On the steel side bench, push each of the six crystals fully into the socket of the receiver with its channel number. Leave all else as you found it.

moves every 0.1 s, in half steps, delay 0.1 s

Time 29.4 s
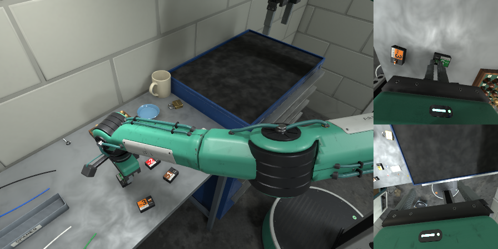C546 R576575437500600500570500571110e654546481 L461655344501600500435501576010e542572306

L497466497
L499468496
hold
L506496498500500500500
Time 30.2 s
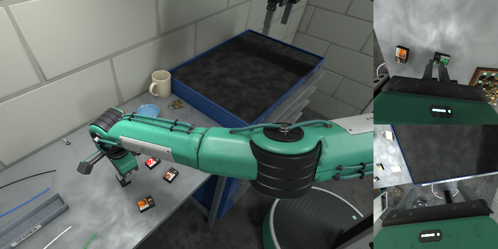C546 R575575437500600500570500571110e655546481 L460651343501600500435501576016e542570305

hold
hold
L504498499500500500484
hold
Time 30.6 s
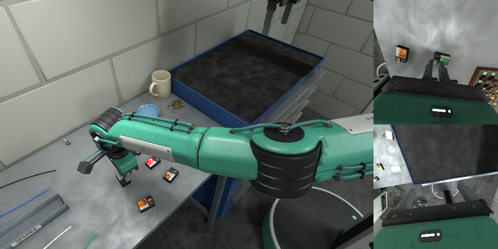C546 R576575437500600500570500571110e655546481 L460651343501600500435501576014e542570305

hold
hold
hold
L504500501
L504504501
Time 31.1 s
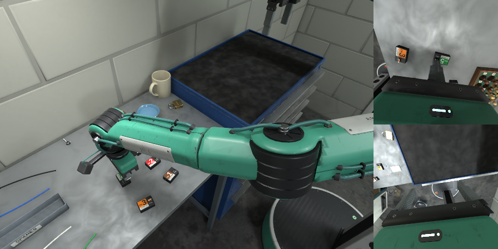C546 R576575437500600500570500571110e655546481 L460651343501600500435501576000e542570305

L504506499
L502504499
L502504499
L504504501
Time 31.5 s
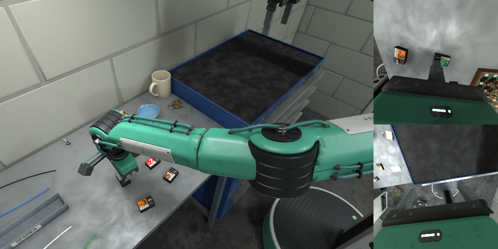C546 R575575437500600500570500571110e655546481 L460653343501600500435501576000e542571305

L504504501
L504502501
L504500499
hold
hold
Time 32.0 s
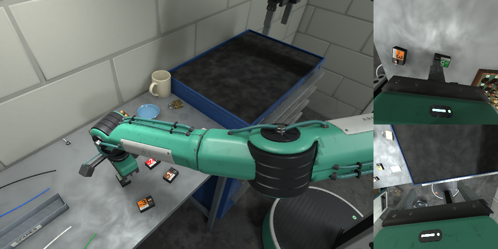C546 R576575437500600500570500571110e655546481 L460654343501600500435501576000e542572306

L504492499
L504484499
L504484499
hold
hold
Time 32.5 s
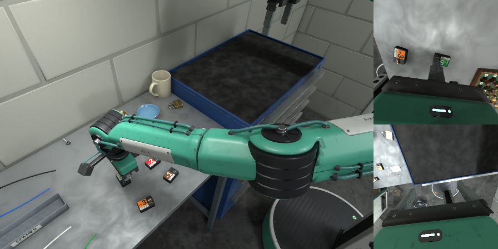C546 R575575437500600500570500571110e655546481 L460652343501600500435501576000e542571305

L504496501
L504494501500500500516
L505488503
L507480504500502500500
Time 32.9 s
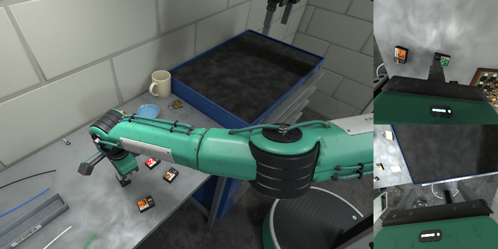C546 R575575437500600500570500571110e655546481 L460652343501600500435501576008e542571305

L507480502
L504486501
hold
hold
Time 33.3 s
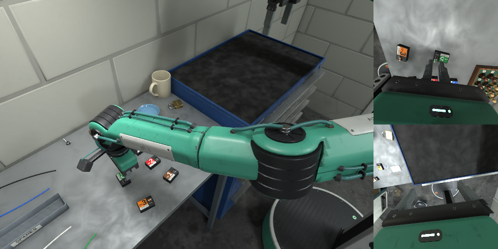C546 R576575437500600500570500571110e655546481 L461649343501600500436501577016e542570304

hold
hold
hold
L506490498501514502500
L508484498501532502500
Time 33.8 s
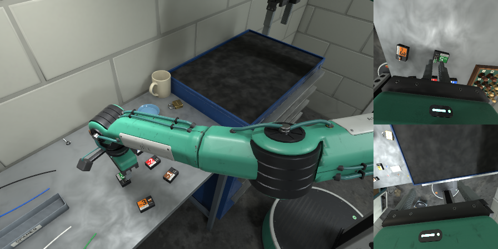C546 R576575437500600500570500571110e655546481 L461649344501600500437501578016e542569304

L510484497500550500500e499496502
L510486497498564501500e499492504
L510490497498570501500
L510492497500572500500
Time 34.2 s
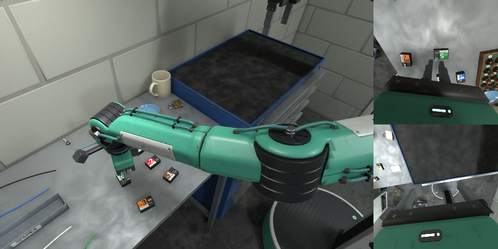C546 R575575437500600500570500571110e655546481 L462646343500600499473501596016e543568301

L509494496500572500500
L507494496500574500500
L507496496498574501500
L505496497498572501500e500498506
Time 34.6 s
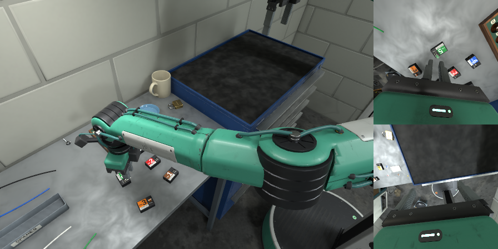C546 R575575437500600500570500571110e655546481 L463646343500600500521500598016e543568299

L506496498500572500500
L504496499500572500500
L503498497500572500500
L502498499500572500500
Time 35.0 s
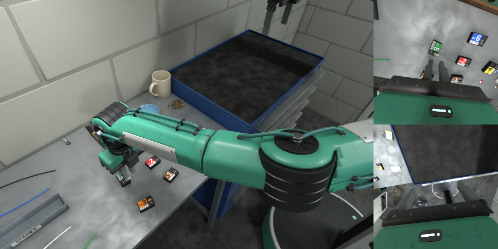C546 R576575437500600500570500571110e655546481 L463646342500600499569501573016e544568299

L502498501500572500500
L502496501498574501500e497502513
L502496501498574501500
L503498503500572500500
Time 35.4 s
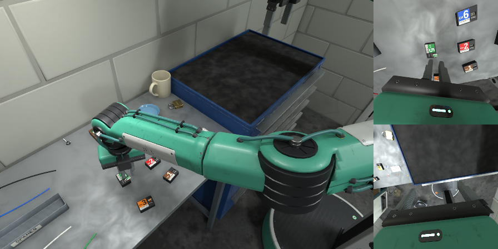C546 R575575437500600500570500571110e655546481 L463646342500600500597500526016e544569299

L503500503500572500500
L501500504500572500500e496502517
L501502504500572500500
L502500506501570502500
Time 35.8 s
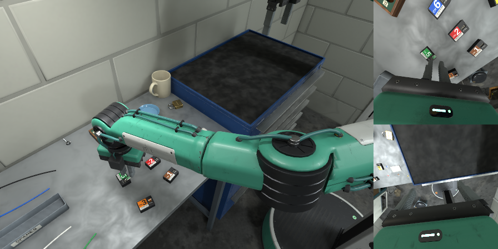C546 R575575437500600500570500571110e655546481 L462647343500600500594500465016e543569300

L503502505500562500500
L503502505498550501500
L503502503498532501500
L503500503500516500500
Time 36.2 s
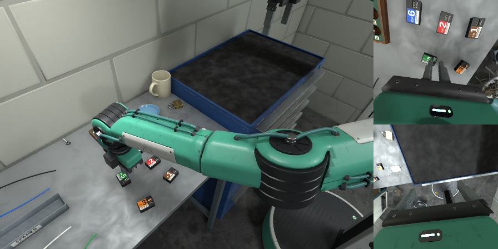C546 R576575437500600500570500571110e655546481 L462648344500600500571500430016e543571301

hold
L504498499501502502500
hold
hold
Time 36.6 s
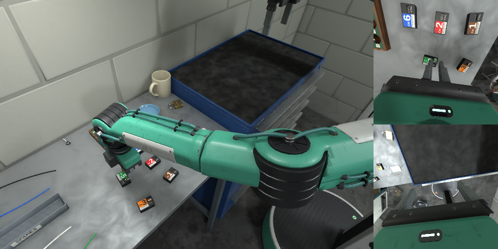C546 R575575437500600500570500571110e655546481 L462648344500600500568500426016e543571301

hold
hold
L502508501
L500520500499500498500
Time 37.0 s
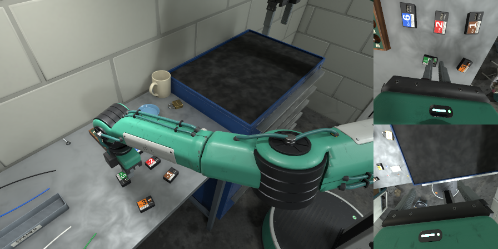C546 R576575437500600500570500571110e655546481 L462648344499600500568500426016e543571301

L499522498
L499518498
L501512498
L504508499
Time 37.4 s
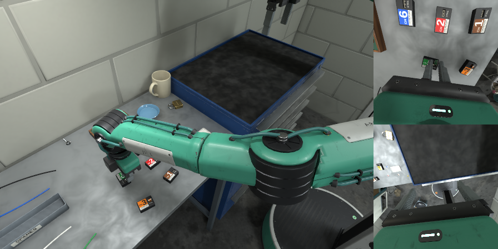C546 R575575437500600500570500571110e655546481 L461653344501600500568500426016e543573304

L504504499
L504502501
L504500499
L504498499
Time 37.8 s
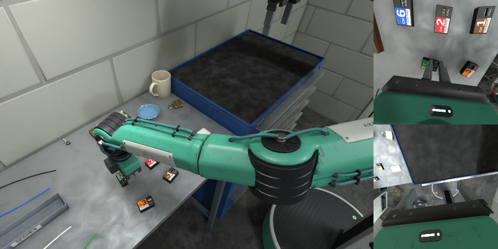C546 R576575437500600500570500571110e655546481 L461655344500600500568500426016e543574304

hold
hold
L504498499500500500497
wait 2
L504498501500500500497
Le499498513
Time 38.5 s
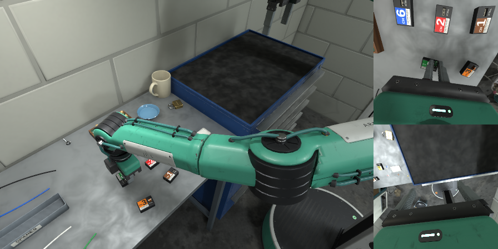C546 R576575437500600500570500571110e655546481 L461655344500600500568500426013e543575304

L502498501500500500497
hold
L504498499
hold
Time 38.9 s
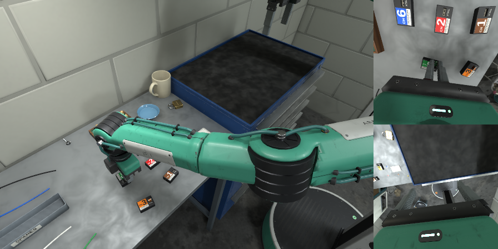C546 R576575437500600500570500571110e655546481 L461655344501600500568500426010e542574305

hold
L510478508501496502500
L519458524500490500500
L536458559500480500500
L553474592500470500500
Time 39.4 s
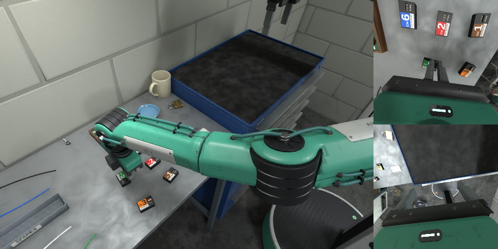C546 R575575437500600500570500571110e655546481 L463650348500600500572500430010e543571303

L561498608500464500500e493496535
L561520606500464500500e493498545
L552532588502468499500
L540534566502476499500
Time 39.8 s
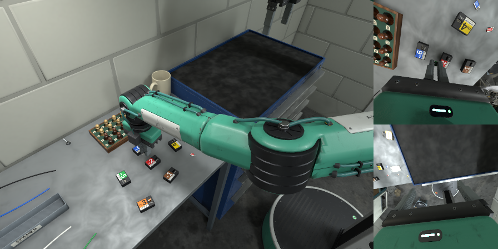C546 R576575438500600500570500571110e655546481 L474651368500600500585500448010e542570307

L524528537500486500500
L513516517
L505508503
L504506501
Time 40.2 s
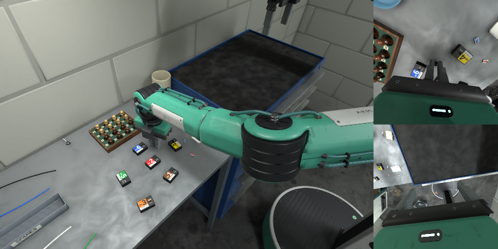C546 R575575437500600500570500571110e654546481 L479657377500600500591500459010e541572313

hold
hold
hold
L502494499500500500506
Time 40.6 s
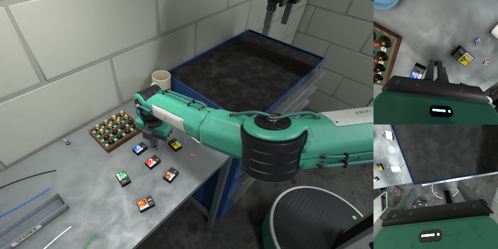C546 R576575437500600500570500571110e655546481 L479658378500600500591500459010e541573313

L504492499
L504488499489500505500
L504484499476500512500
L505484503459500519500
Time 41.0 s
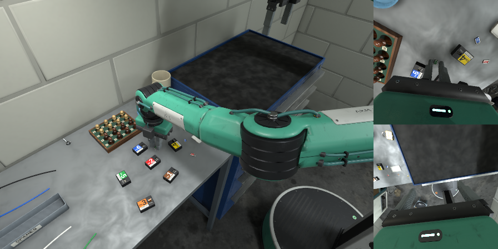C546 R575575437500600500570500571110e655546481 L479657377497600492591500458016e541571315

L503484503447498526500e495482586
L503486505441498528500
L503486503439500528500
L504490501439500528500
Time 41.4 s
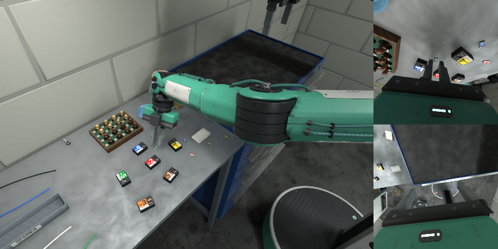C546 R576575438500600500570500571110e655546481 L479655378481588457591500459016e540568328

L504492501440500530500
L505494503447500526500
L505498503458498521500e527538588
L504498499472498513500
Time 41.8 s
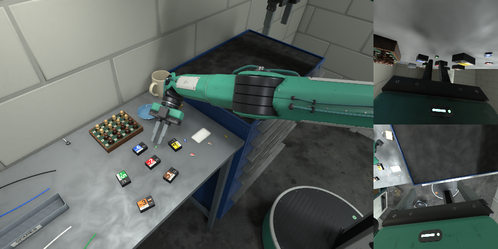C546 R575575437500600500570500571110e654546481 L479654378467559427591500459016e543573349

L504498499485500506500
hold
hold
hold
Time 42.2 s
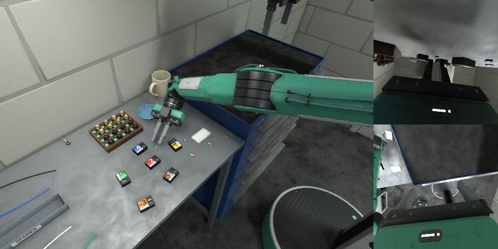C546 R576575437500600500570500571110e654546481 L480654378465550421591500459016e545577356

hold
hold
L503506495500502500500
L502514491500504500500
L500514492
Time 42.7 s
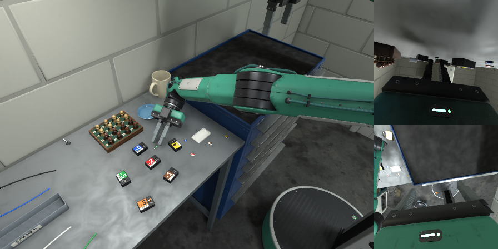C546 R576575438500600500570500571110e654546481 L479656378464550421591500458016e545577356

L501508498
hold
hold
hold
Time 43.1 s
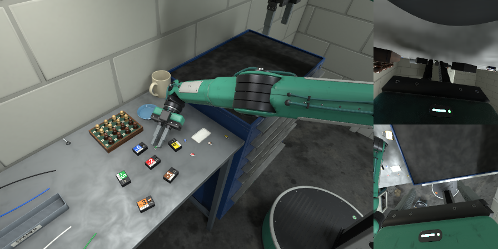C546 R576575437500600500570500572110e654546481 L479657377463550422591500457016e545578356

L504500499500500500497
hold
hold
L502500501502500499497
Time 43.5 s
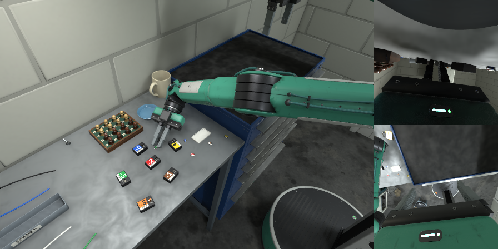C546 R576575437500600500570500571110e654546481 L479657377463550421591500458013e545578356

hold
hold
hold
hold
L501482496506492498497
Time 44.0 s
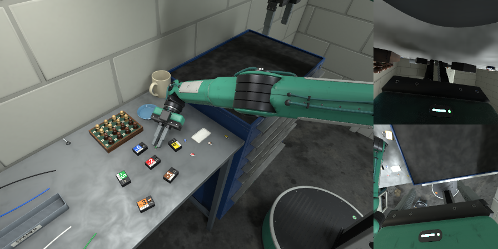C546 R576575437500600500570500571110e654546481 L479657377464550421591500458011e545579356

L499466488513480495500
L492458477523462494500
L491462467533446493500
L490470463538440494500
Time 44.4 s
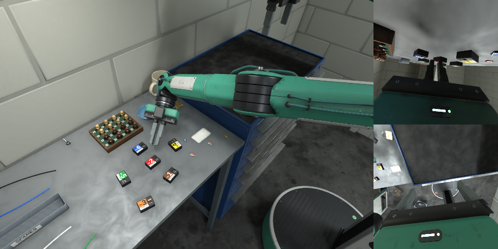C546 R575575437500600500570500571110e654546481 L477651374482561423597500477010e544576354

L491476465537440499500
L491482467536440503500
L491484467537438507500
L493486467536438511500
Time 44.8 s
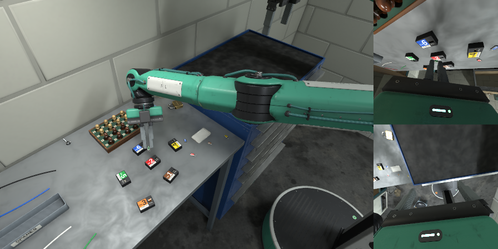C546 R575575437500600500570500571110e654546481 L474647367514580442597500524010e544577351

L493488467535440516500
L494490469532440521500
L494490470531440523500e489476393
L493492473527440526500
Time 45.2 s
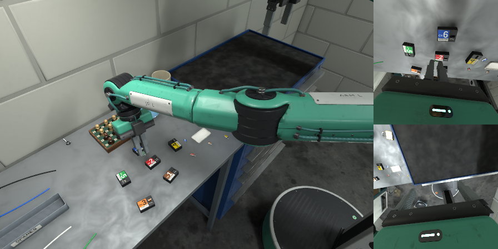C546 R575575437500600500570500572110e655546481 L471645359521595477572501569010e540573327

L491492473524438529500
L490494476521438532500
L487496474517438535500
L487498474513438536500
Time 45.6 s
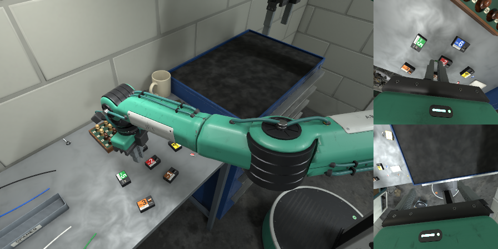C546 R576575437500600500570500571110e655546481 L468644354503600498533501594010e543570303

L487498474509438535500
L486498477503440536500
L486500477499440537500e509494471
L483502475495438538500e502492491
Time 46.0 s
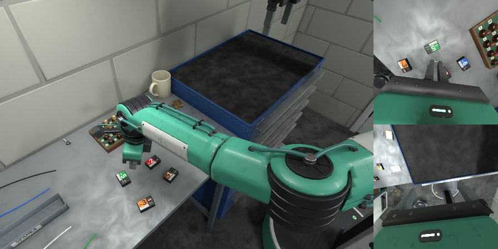C546 R576575437500600500570500571110e655546481 L464645348477597496487501599010e546569290

L483504475493438535500
L484506479491446529500
L489508482490458523500
L495506487492474517500
